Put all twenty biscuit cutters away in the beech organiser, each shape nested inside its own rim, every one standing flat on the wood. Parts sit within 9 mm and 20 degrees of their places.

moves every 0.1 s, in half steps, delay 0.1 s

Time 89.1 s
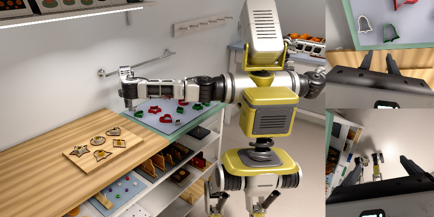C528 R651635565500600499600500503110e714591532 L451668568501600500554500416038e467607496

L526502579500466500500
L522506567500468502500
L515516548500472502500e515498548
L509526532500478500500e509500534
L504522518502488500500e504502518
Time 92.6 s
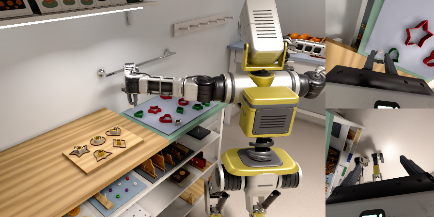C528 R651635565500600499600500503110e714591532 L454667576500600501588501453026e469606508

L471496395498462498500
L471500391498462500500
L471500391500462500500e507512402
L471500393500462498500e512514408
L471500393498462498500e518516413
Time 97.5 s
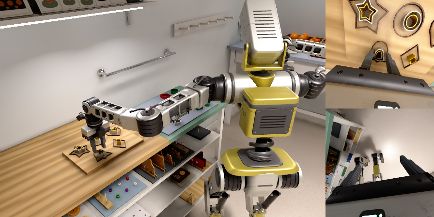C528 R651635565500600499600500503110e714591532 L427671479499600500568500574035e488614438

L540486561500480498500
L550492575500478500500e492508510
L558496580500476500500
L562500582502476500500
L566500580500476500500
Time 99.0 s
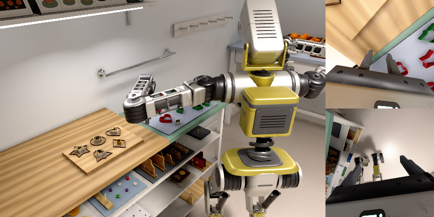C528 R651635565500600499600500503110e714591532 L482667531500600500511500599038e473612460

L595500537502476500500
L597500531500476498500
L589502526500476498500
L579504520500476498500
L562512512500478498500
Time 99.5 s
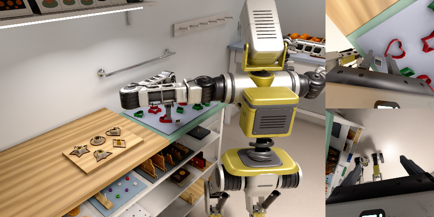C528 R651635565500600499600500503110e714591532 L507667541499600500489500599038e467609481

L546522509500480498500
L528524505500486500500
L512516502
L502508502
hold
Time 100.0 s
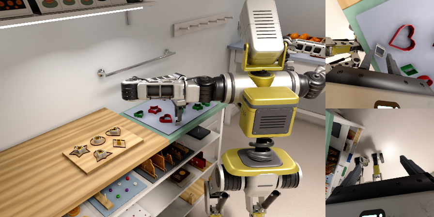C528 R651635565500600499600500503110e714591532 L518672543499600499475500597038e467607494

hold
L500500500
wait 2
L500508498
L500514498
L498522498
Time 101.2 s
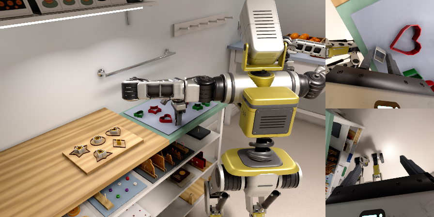C528 R651635565500600499600500503110e714591532 L518678543500600500475500597038e467608494

hold
L500500500500500500485
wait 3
L500500500500500500494
hold
hold
L500490500
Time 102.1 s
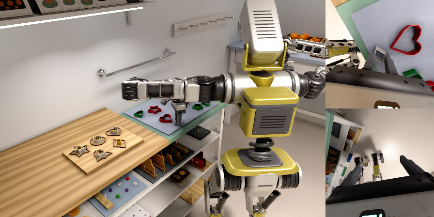C528 R651635565500600499600500503110e714591532 L518678543500600500475500597027e467608494

L500478500
L500468500
L498464500500502500500
L486466496500510500500
L472472493500520500500
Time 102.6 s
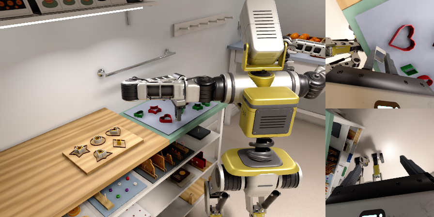C528 R651635565500600499600500503110e714591532 L518671543500600500477500597027e467607493

L454480491500530500500
L440488488500536500500e506512436
L429494482500538500500e510518428
L425496480500538500500e512518428
L425498476500538502500
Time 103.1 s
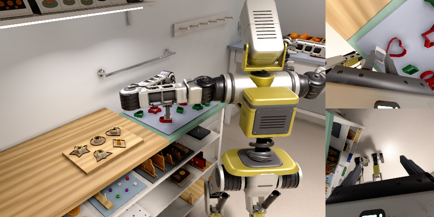C528 R651635565500600499600500503110e714591532 L503667539500600500507500600027e468610478

L425500472500538502500
L427500470500538502500
L429502466500540500500e521508449
L429500464500540502500e523514449
L431500460500538502500
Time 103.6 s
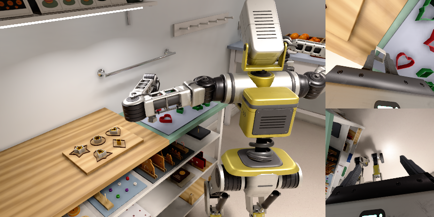C528 R651635565500600499600500503110e714591532 L483667531500600500542500591027e473612461

L435500458500538500500
L437500454498538500500
L439500452500538502500
L441500450500540502500e525506461
L443500446500540502500e523506469
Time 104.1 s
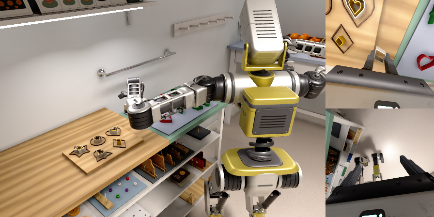C528 R651635565500600499600500503110e714591532 L465667519500600500571500571027e479613449

L445500445500538500500e523504469
L448500443500538500500
L452500443500538502500
L459502449498538502500
L467504457498538500500
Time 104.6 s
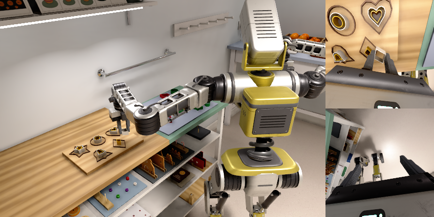C528 R651635565500600499600500503110e714591532 L451667504500600500591500542027e485614441

L475506469500534500500e510502490
L483506478500526500500e508506492
L492508488
L498510496
L500508500500500502500
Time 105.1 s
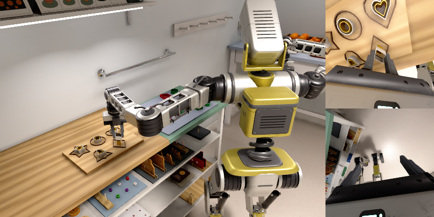C528 R651635565500600499600500503110e714591532 L446669497500600500598500520027e488614438

hold
L500500500
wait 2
L498504500
L498508500502502498500
L498516500
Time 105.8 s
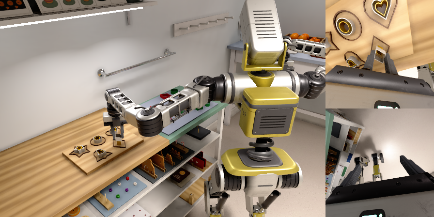C528 R651635565500600499600500503110e714591532 L446670497499600500598501520027e488614438

L498522500500500500500
L500522500
L500520500
L500516500
L500510500
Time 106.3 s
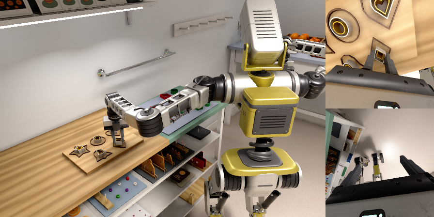C528 R651635565500600499600500503110e714591532 L445675497500600500598500520027e488614439

L500504502
hold
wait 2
L500500500500500500510
L500500500500500500509
hold
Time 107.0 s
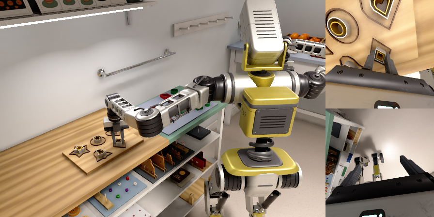C528 R651635565500600499600500503110e714591532 L445676497500600501598500520033e487615439

hold
L500496500
L500488500
L500480500e502502498
L500476500
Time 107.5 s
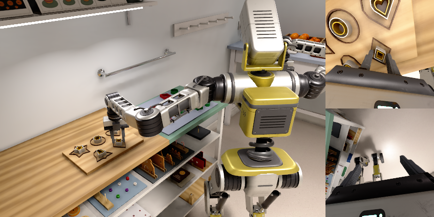C528 R651635565500600499600500503110e714591532 L445674497500600501598500519036e487614439

L508474506
L522474517
L541480535500500500504
L557486552e490502510
L572492564500500500505e483504520
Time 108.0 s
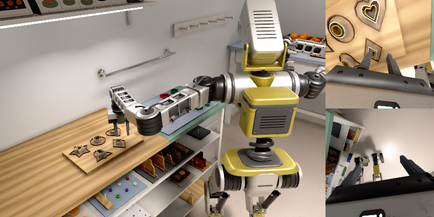C528 R651635565500600499600500503110e714591532 L452668503500600501598500520040e487613439

L580496570e475502531
L584500572500500498504e469500539
L584500574e463498549
L584500574500500500504e460498559
L584500572
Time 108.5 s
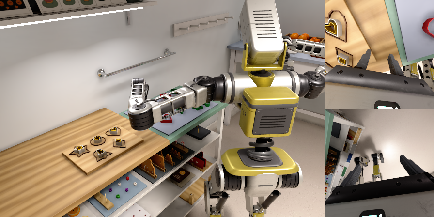C528 R651635565500600499600500503110e714591532 L474668522500600500598500519053e480613448

L582500574500500498505
L584500574
L584500572500498498504
L584500572
L584500574502500500504
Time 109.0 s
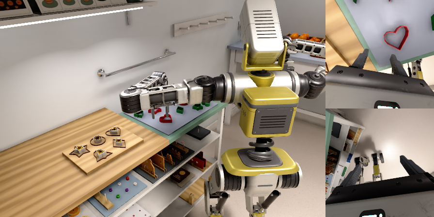C528 R651635565500600499600500503110e714591532 L497667542500600500598500520062e469610473

L584500574
L584498574
L584498574500500498500e521478625
L584500574
L582498574
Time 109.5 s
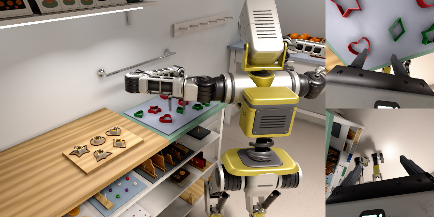C528 R651635565501600499600499503110e714591532 L520667562500600500598500520066e469605507

L584500572
L582500572
L576502566
L566504556
L551510545e547498553
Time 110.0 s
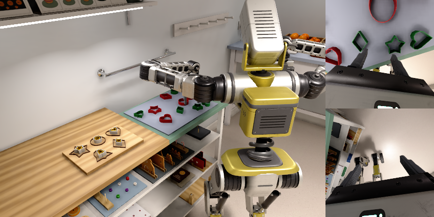C528 R651635565501600499600499503110e714591532 L541668581500600500598500520066e483602536

L535520531
L521524519
L508518508
L502508502
hold
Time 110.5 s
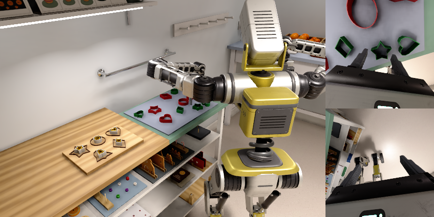C528 R651635565500600499600500503110e714591532 L548672587500600500598500520066e491603545

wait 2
L500508500
L500516502
L500524502
L500528500
L500522500
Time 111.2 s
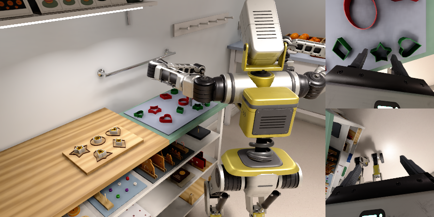C528 R651635565500600499600500503110e714591532 L548675587500600500598500520066e492604545

L500512500
hold
hold
L500500500500500500484
hold
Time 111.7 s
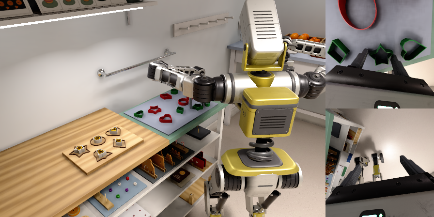C528 R651635565500600499600500503110e714591532 L548679587500600500598500520066e492606545

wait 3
L500500500500500500494
hold
hold
L500490500
L500478500
L500466500
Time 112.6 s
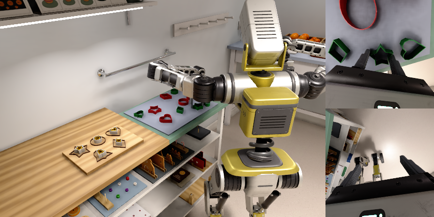C528 R651635565500600499600500503110e714591532 L548677587500600500598500520055e492606545

L498460498
L484464488500498500500
L467470477
L447480463500496500500
L433488452498494500500
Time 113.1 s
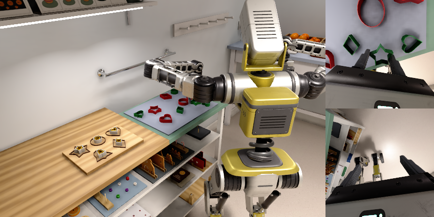C528 R651635565500600499600500503110e714591532 L544668583500600501598499521055e488602541

L420494444498494500500e442496420
L414496440
L412500438500496500500
L410502436500494502500
L410500436498494502500
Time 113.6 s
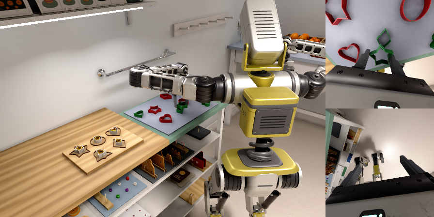C528 R651635565500600499600500503110e714591532 L521667568501600501597499526055e473603518

L412500438498496500500
L412500438500496500500
L412500436500496502500
L412500438498494502500
L412500438498494500500
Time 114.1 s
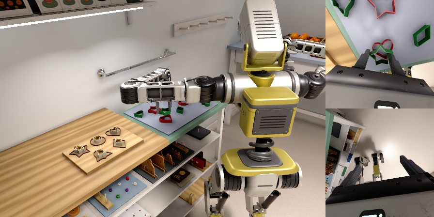C528 R651635565500600499600500503110e714591532 L497667551500600501595500530055e467608488

L410500438500496500500e519522405
L410500438500496500500
L412502438500494500500
L412502436498494502500
L412500438500496502500e525512447
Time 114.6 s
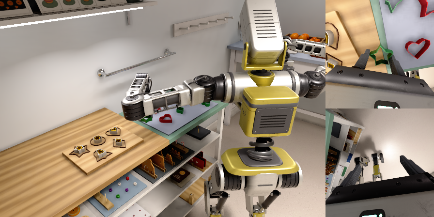C528 R651635565500600499600500503110e714591532 L473667534501600500594499535055e472612463

L412500438500496502500e523510455
L412500438500494500500e519504465
L412500438e515500474
L412500438500496502500e512502482
L412500438498494502500e508502488
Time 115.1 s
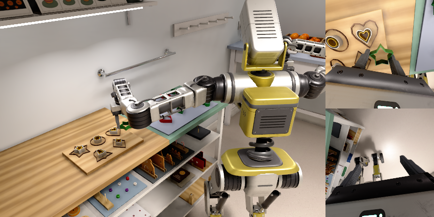C528 R651635565500600499600500503110e714591532 L449667517501600501592499538055e478614452

L410500438500494502500e504500494
L410500438500496502500e498496502
L412500438500496502500e494496508
L412500440498496500500e490498518
L412500440498494500500
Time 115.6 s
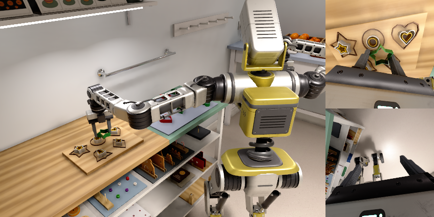C528 R651635565500600499600500503110e714591532 L425667500501600501590499543055e478614451

L416500442500494502500
L427500450500496502500
L437502458498496502500
L451506471498496502500
L467508481
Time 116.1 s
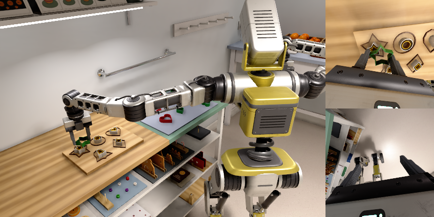C528 R651635565500600499600500503110e714591532 L405667486501600500588499547055e473611460

L482508490500498502500
L492510498
hold
L500502502
hold
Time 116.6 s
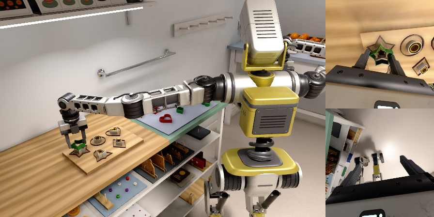C528 R651635565500600499600500503110e714591532 L402669484500600501588500548055e471611465

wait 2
L500504500
L500508500
L500516502
L500522502
L500524500
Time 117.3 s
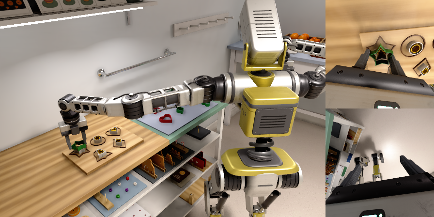C528 R651635565500600499600500503110e714591532 L402671484500600500588500548055e471612465

L500522500
L500516500
L500510500
hold
hold
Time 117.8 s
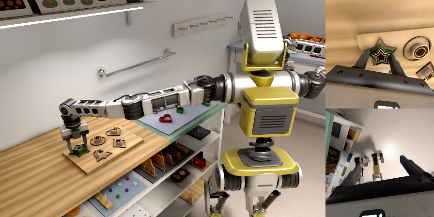C528 R651635565500600499600500503110e714591532 L402676484500600500588500548055e471613466

hold
L500500500500502500510
L500500500500502500509
hold
hold
L500496500
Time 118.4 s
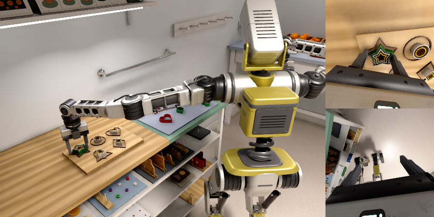C528 R651635565500600499600500503110e714591532 L402676484500600501588500547064e471613466

L500488500
L500480498e502500496
L500474498
L506474510
L517474528502500502500
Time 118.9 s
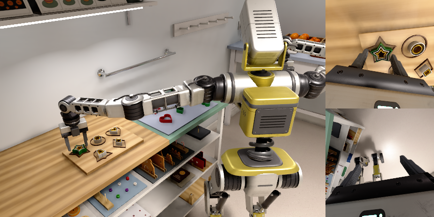C528 R651635565500600499600500503110e714591532 L402672484500600501588500548064e471613465

L529478545504500502497
L544486563504500502500
L554492579504500502500e513512476
L562496586506500502500
L564498590506500502500
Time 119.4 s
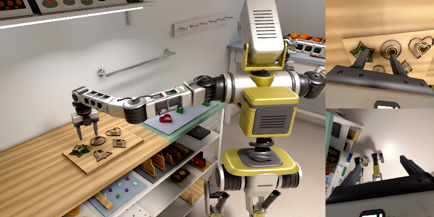C528 R651635565500600499600500503110e714591532 L413667500497600504588501547061e474613459

L566500592506500502500
L566500592506502500500
L564500592506502500500e492504518
L564500592506500502500e489504526
L564500592506500502500e487500532
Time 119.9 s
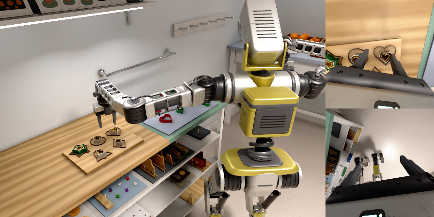C528 R651635565500600499600500503110e714591532 L431667525495600509588500547061e474613460

L566500590504502502500
L564500590506502502500
L564500590506500502500
L564498590506500502500
L566500590504500502500
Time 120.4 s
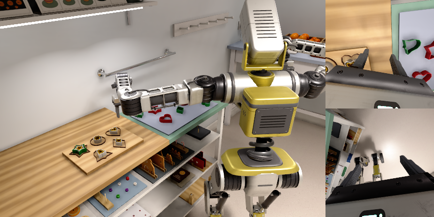C528 R651635565500600499600500503110e714591532 L448667550493599513589500547061e470611471

L566500590504502502500
L564500590506502502500
L564500590506500502500
L564498590506500502500
L564498592506502502500
